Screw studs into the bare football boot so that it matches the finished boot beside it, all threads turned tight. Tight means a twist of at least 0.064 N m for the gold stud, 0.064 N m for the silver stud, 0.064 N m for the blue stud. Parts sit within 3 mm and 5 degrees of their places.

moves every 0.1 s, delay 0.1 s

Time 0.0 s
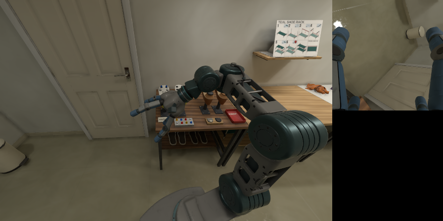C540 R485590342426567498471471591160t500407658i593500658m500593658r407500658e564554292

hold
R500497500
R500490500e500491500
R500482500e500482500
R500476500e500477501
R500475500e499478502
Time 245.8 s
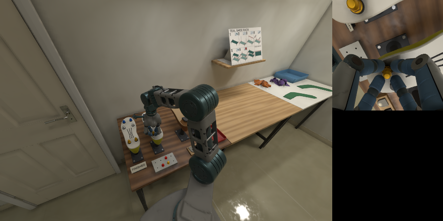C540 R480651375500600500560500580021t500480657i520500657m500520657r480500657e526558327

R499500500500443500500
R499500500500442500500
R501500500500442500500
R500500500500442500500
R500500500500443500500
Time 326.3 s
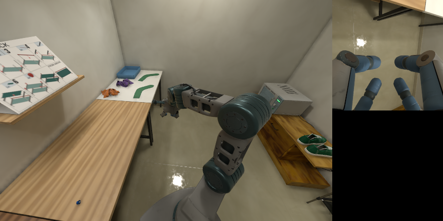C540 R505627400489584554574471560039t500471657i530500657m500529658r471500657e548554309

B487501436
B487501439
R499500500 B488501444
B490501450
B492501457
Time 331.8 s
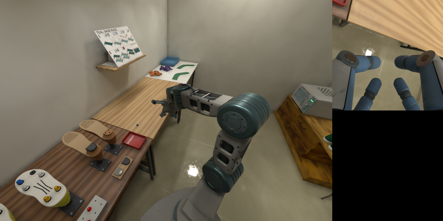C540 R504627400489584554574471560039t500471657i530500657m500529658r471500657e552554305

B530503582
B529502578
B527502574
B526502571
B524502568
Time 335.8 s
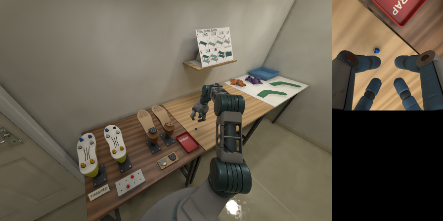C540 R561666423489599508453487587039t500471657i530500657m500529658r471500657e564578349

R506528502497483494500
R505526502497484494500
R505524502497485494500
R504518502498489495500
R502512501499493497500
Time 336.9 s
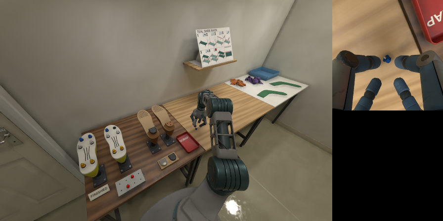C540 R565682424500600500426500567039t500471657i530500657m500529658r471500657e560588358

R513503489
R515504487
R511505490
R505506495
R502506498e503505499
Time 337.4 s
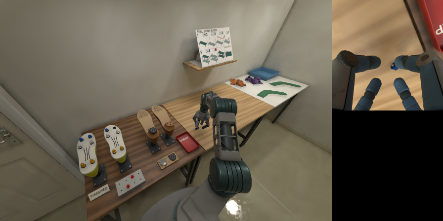C540 R570683420500600500426500567039t500471657i530500657m500529658r471500657e564587355

R501506500
R501505500
R500505500
R499506500
R500506500
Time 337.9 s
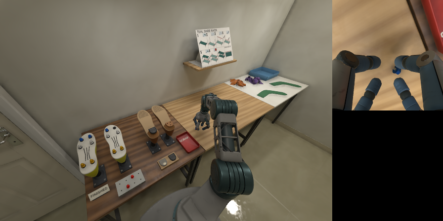C540 R570686420500600500426500567039t500471657i530500657m500529658r471500657e565589355

R500506500
R500506500
R500505500
R500505500
R500505500
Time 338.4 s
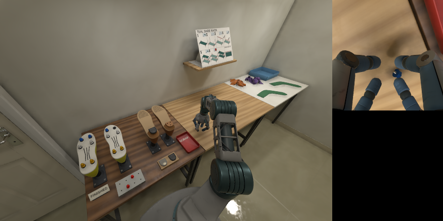C540 R570689419500600500426500567039t500471657i530500657m500529658r471500657e564590356

R500506500
R500506500
hold
R501500499
R502500498m500501500
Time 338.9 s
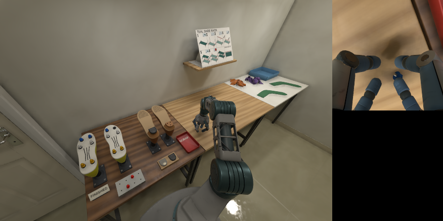C540 R570692420500600500426500567039t500471657i530500657m500529657r471500657e564591357

R502500498
R502500498
R502500498
R503500497
R503501497
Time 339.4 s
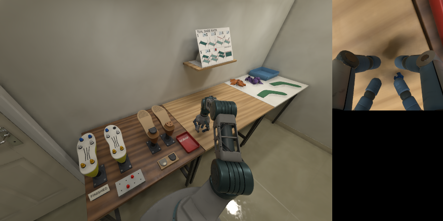C540 R571692419500600500426500567040t500471657i530500657m500529657r471500657e565591356

R503501497
R502502498m500501501
R502502498
R503502498
R503501498m500503501
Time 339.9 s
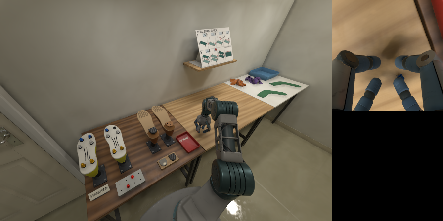C540 R573692417500600500426500567038t500471657i530500657m500528657r471500657e566590355

R502502498m500503501
R502502498
R502501498
R501498499m500503501
R500492500
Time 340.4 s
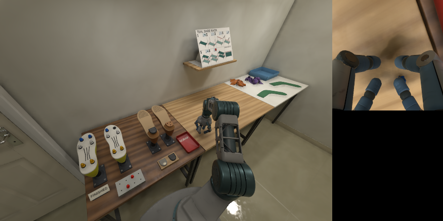C540 R574693416500600500426500567039t500471657i530500657m500529657r471500657e567590355

R500485500m500501500
R499480501m500499499
R492479507
R485481514m500499500
R483488515
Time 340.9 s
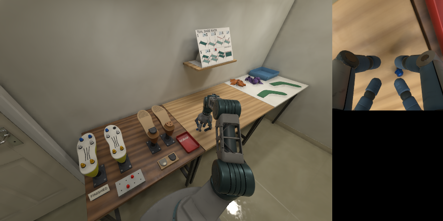C540 R573685417500600500426500567040t500471657i530500657m500530657r471500657e566587353

R488493511
R494497505
hold
hold
hold
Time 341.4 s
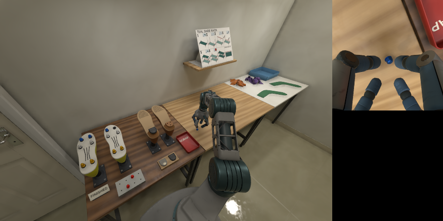C540 R568681422500600500426500567040t500471657i530500657m500530658r471500657e562587356

R499509500t500502499i497500499m500496499r502500499
R498518501t500507498i489500496m500489496r510500497
R498522501t500502499i496500498m500495498r504500499e501514505
R499519501500501500500t500507498i489500496m500489496r511500496
R500516500t500500501i501500501m500500501r500500501
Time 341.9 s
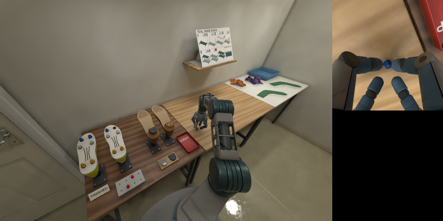C540 R567688422500600500426500567029t500475656i523500655m500523655r476500655e562590357

R499514500t500505498i492500497m500492497r508500497
R500513500t500496502i506500503m500507503r494500503
R500511500i506500503
R500507500
hold
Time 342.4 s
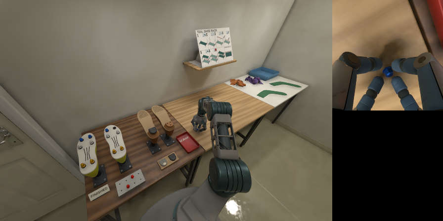C540 R567695422500600500426500568031t500474657i524500656m500524657r476500657e562595359

hold
hold
Rt500512500i489500500m500489500r511500500
Ri488500500
Rt500513500i488500500m500488500r512500500
Rt500502499i497500499m500497499r503500499
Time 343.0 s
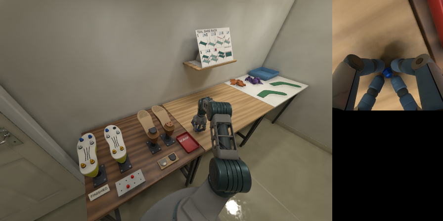C540 R567696422500600500426500567018t500482658i519500658m500519658r481500657e563595359

Rt500504496i495500496m500492495r506500496
Rt500504496
Rr505500497
Ri496500498
R500498500m500493497
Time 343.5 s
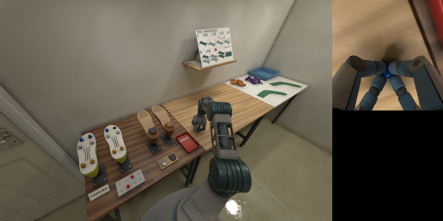C540 R567696422500600500426500567015t500484657i515500656m500518657r484500656e562595359

R500496500
R500496500
hold
R500499500
hold
hold
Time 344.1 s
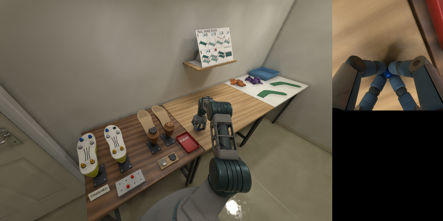C540 R567694422500600500426500567015t500484657i515500656m500518657r484500656e562594359

R501492495
R501483490
R501475485
R499473480
R493479471499497500500
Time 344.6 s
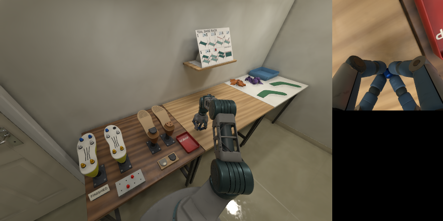C540 R567687418500600500426500567015t500484657i515500656m500518657r484500656e563589355

R486487461499495500500
R479494454500494500500
R476498450500493501500
R473500449499492501500t500503499i497500499m500492496e494481465
R472500450499493500500
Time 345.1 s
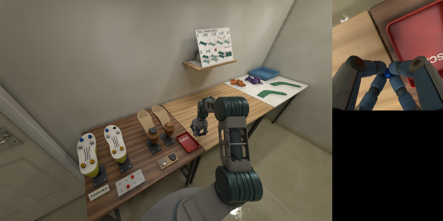C540 R558682396500600501420499560015t500484657i515500656m500518657r484500656e561574339

R469499452499493500500
R465499455499493500500
R461500458499493500500
R458500461499494500500
R455499465499495501500
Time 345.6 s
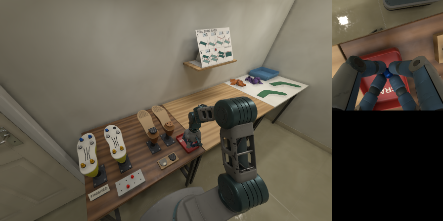C540 R540682372500600501413500549015t500483657i516500656m500518657r484500656e555566324

R452499468499495501500
R451499469499495500500e480496488
R451499470500495500500e480499488
R452499470500496500500
R451499470499495501500
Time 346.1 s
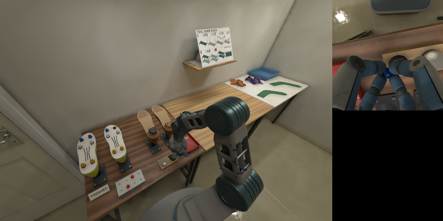C540 R516681355500600501409500542015t500483657i516500656m500518657r484500656e545562317

R450500471499495501500
R451500470500495500500
R451499470500495500500
R451499470499495501500
R451499470499495501500e475506495
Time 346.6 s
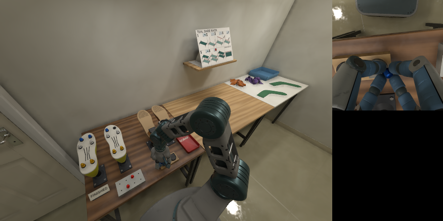C540 R490681339500600500406500533015t500483657i516500656m500518657r484500656e533562314

R452499470500495500500
R454499471500495500500
R457500474500496501500
R467500481500497501500
R479499487
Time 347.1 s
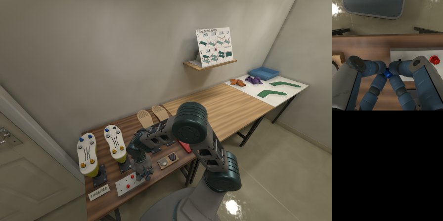C540 R466681325500600500403500526015t500483657i516500656m500518657r484500656e518565312

R491500494499499500500
R497500498
hold
hold
R499508500
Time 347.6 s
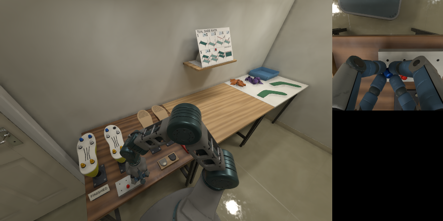C540 R462681322500600500403500525015t500483657i516500656m500518657r484500656e514566312

R497516500
R497518500
R497515500
R499511500501500501500
R499508501
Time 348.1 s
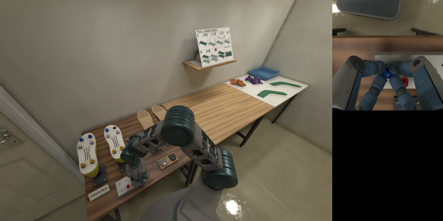C540 R461688322500600500403500524015t500483657i516500656m500518657r484500656e510569313

R501505500500500500500
R502503500
R502502499
R503501499
hold
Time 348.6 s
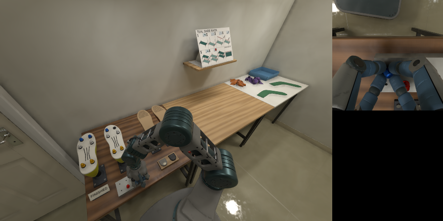C540 R462690322500600500403500524015t500483657i516500656m500518657r484500656e509570313

R501500500
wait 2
Rt500502499i499500499m500496498r502500499
Rt500501500i499500500m500501500r499500500
Rt500498500i502500500m500502500r498500500
Rt500495500i504500500m500504500r496500500
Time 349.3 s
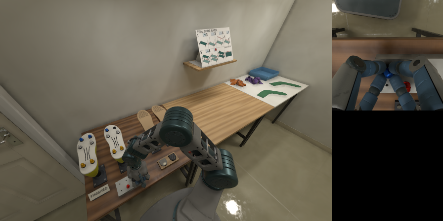C540 R462690322500600500403500524016t500483657i516500656m500518657r483500657e509570313

Rt500492500i508500500m500506500r493500500
Rm500505500
Ri505500501
Rr498500501
hold
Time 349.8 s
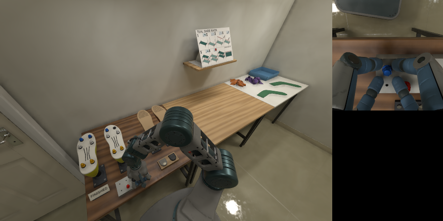C540 R462690322500600500403500524030t500475657i523500657m500525657r476500657e509570313

R501500500i501500500
R502496500
R502489500
R501480500t500501499i497500499m500498499r503500498
R500473500t500505498i492500497m500493497r508500496e516491495
R500473500t500501500i498500500m500498500r503500499
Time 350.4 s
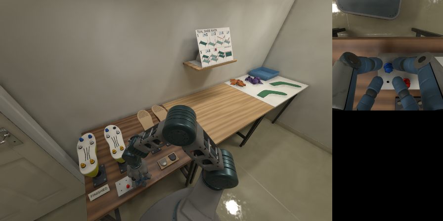C540 R463686322499600500403499524030t500475657i524500657m500525657r476500657e512568312

R500478500t500503499i495500498m500494498r506500498
R499487500t500506498i491500496m500491496r510500496
Rt500498501i503500501m500503501r496500502
R500499500t500500501i499500500m500500501r499500500
Rt500496503i507500504m500507504r492500504
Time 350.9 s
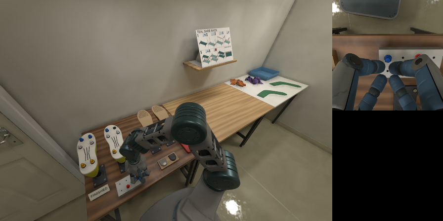C540 R463676322500600500403500524016t500481655i516500654m500516654r485500654e517565311

Rt500499501
R500501500i504500502
R500508500
R500516500
R500522500
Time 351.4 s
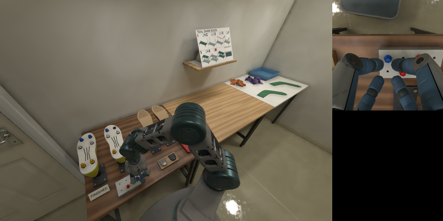C540 R463678322500600500403500524026t500477657i522500658m500523658r478500658e516565311

R500524500
R500522500
R500518500
R500513500
R500509500
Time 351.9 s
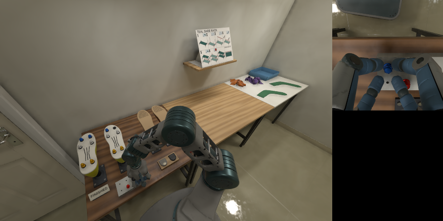C540 R463689322500600500403500524026t500477657i523500658m500523658r477500658e510570312

R500504500
hold
hold
Rt500511500i489500500m500489500r511500500
Rt500503499i495500498m500495498r505500498
Rt500507497i488500495m500488495r512500495
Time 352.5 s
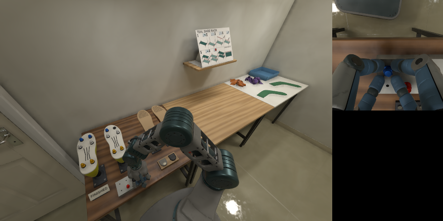C540 R462690322500600500403500524017t500483658i518500658m500519658r482500658e509571313

Rt500509495i484500492m500485492r516500492
R500499500i485500493r515500493
R500496500
R500494500
hold
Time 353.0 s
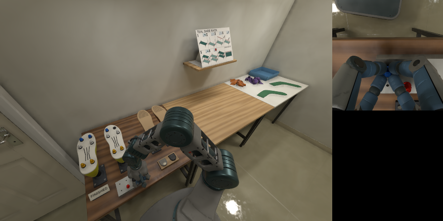C540 R462690322500600500403500524010t500485656i516500656m500514656r485500656e509570313

hold
hold
R500491500
R500481500501499500500
R500469499504495502500
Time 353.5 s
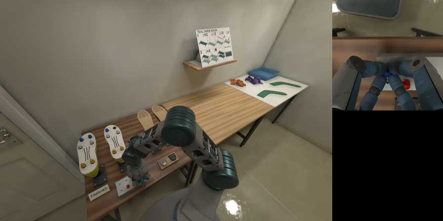C540 R463687322500600500403500524010t500485656i516500656m500514656r485500656e510569312

R501462499507491504500
R501458499511489505500e529476488
R501459498513489505500e528476491
R500461499514489506500e527480495
R501463499515490506500e526485499
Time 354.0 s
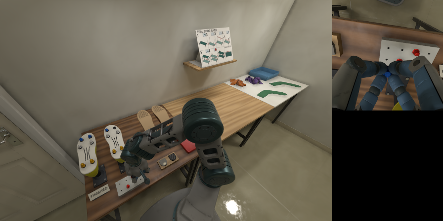C540 R463667322490598516401489507010t500485656i516500656m500514656r485500656e524559307

R501464499515491505500e523490504
R500465499516491504500e519494507
R499465501516490503500
R497465504516490503500
R491470511515489501500
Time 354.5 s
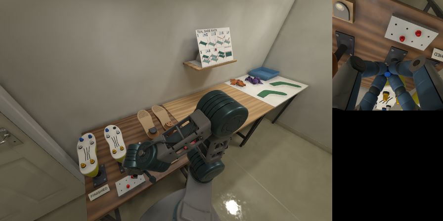C540 R462648323477589538403481485010t500485656i516500656m500514656r485500656e536554309

R484476519514488499500
R477486530512488497500
R471494537510488496500
R468499542508488494500
R467501543506488493500
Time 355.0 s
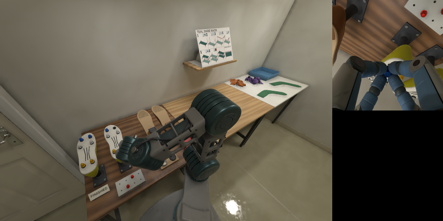C540 R452639337470581550408490461010t500485656i516500656m500514656r485500656e532554311

R468501542501488491500
R469500541497488490500
R471500539493488489500
R473501536491489488500
R475500533489490489500
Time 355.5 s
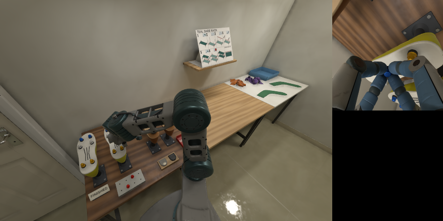C540 R436639357476588541418504442010t500485656i516500656m500514656r485500656e517555314

R476500532489490490500
R477500532489490490500
R477500531488490490500
R476501531488490490500
R476501533489490491500
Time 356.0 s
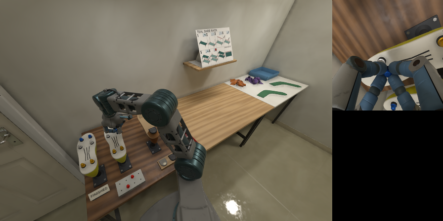C540 R424640373490598517431505428010t500485656i516500656m500514656r485500656e495562326

R475501534490490493500
R476501532491490494500
R482501526494492496500
R488500517497494498500t500507497i485501492m500488494r515501492
R494499509499497500500
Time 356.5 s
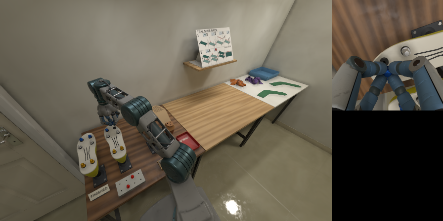C540 R414640387500600501445501416010t500485656i516500656m500514656r485500656e472579341

hold
hold
hold
R500507500
R500515500
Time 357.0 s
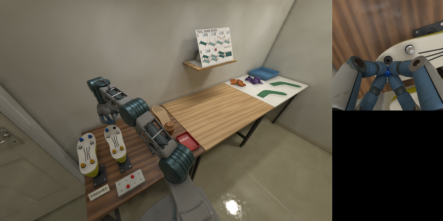C540 R412640389500600500447500415010t500485656i516500656m500514656r485500656e468582344

R501519500
R500518499
R500513500
R500509500
R500506500
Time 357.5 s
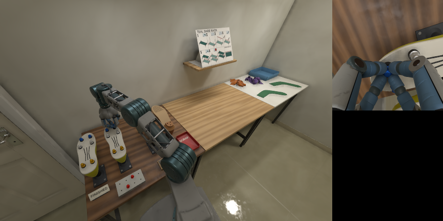C540 R412649389500600500446500416010t500485656i516500656m500514656r485500656e469583344

R500505500500504500500
R500503501500523500500
R501502501500544500500
R500502501500555500500
R500502501500558500500
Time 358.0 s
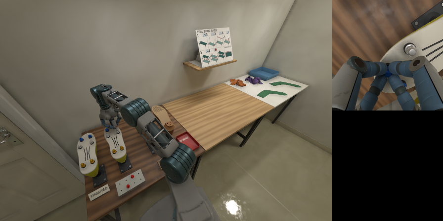C540 R412650389500600500417500444010t500486656i516500656m500515656r485500656e469583344

R500502501499558500500
R500502501499558500500
R500502501500558500500
R500502501500559500500
R500502501500559500500t500506497i485501492r515501492
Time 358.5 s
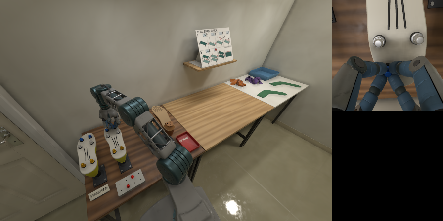C540 R412650389500600500409500542010t500486656i516500656m500515656r485500656e468580343

R500502501500558500500i485501492r515501492
R500502501500558500500i485501492r515501492e500499499
R500502501500558501500i485501492r515501492
R500502501500558501500i485501492r514501493
R500502501500558500500i485501492r515501492
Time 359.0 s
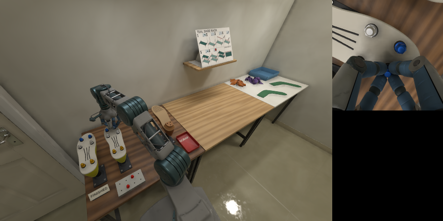C540 R412650389500600500489500599010t500486656i516500656m500514656r485500656e467579342

R500502501500558500500i485502492r515502492
R500502501500558500500i485502492r515502492
R500502501500558500500i485502492r514502492
R500502501500559500500i485502492r515502492
R500502501500559500500i485502492r515502493
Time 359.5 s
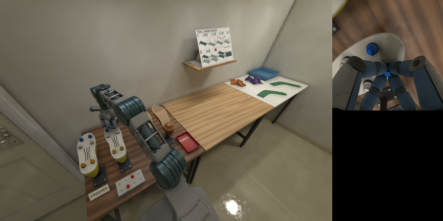C540 R412650389500600500580500560010t500486656i515500656m500514656r485500656e465577340

R501502501500558500500i485502492r515502493
R501502501500558500500i485502492r515502492
R500502501500555500500i485502492r515502492
R500500501500541500500i485502492r515502492
R500498501500524500500i485502492r515502492
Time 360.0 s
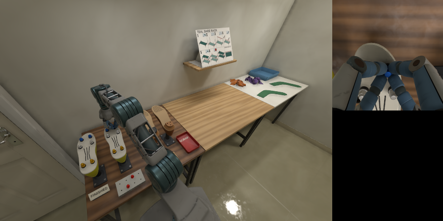C540 R412650389500600500594500466010t500486656i515500656m500514656r485500657e463577338

R501497501500511500500t500505498i485502492r515502492
Ri485502492r515502492
Ri485502492r515502492
R500498501i485502492r515502491
Rt500506497i485502492r515502491
Ri485502492r515502491
R500500500i485502492r515502491
Ri485502492r515502492
